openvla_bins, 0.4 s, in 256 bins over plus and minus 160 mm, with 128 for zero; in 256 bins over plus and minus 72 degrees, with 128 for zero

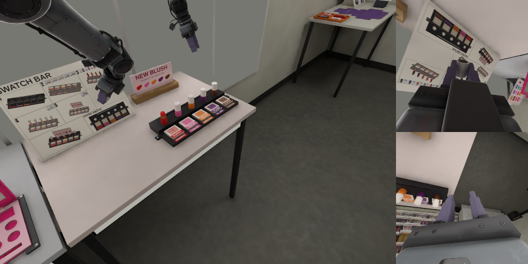R -15 -446 1080, 37 75 55, 29 -65 70, 36. L -363 -134 790, -55 44 71, -29 69 -66, 27. Base. Camera 598, -4 -74 -67

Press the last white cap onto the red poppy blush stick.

128 128 128 128 128 128 98 181 117 138 137 144 165 0 128 128 128
